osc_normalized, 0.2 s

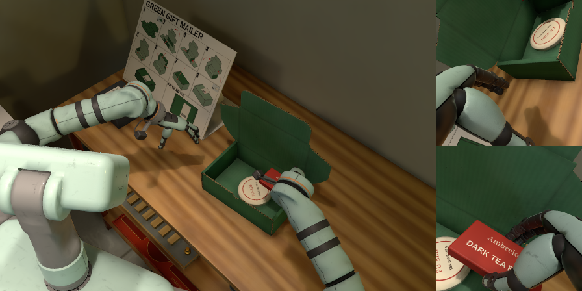R 532 -200 940, 12 36 -93, 96 -30 1, 50, tips 14 12 105, 18 74 105, 4 74 105. L 555 111 940, -1 0 -100, -61 80 1, 81, tips 13 10 103, 18 -89 104, 4 -90 106. Base. Camera -122 -329 1865, 59 28 -76, 41 -91 -1

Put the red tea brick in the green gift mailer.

[0.103, 0.305, -0.029, 0.001, -0.006, 0.017, 0.14, -0.006, 0.000, 0.000, 0.000, 0.000, 0.000, 0.000, 0.000, 0.000, 0.000, 0.003, 0.000, 0.000, 0.000, 0.000, -1.00, 0.000, 0.000, 0.000, 0.000, 0.000, 0.000, 0.000, 0.000, 0.000, 0.000, 0.000, 0.000]
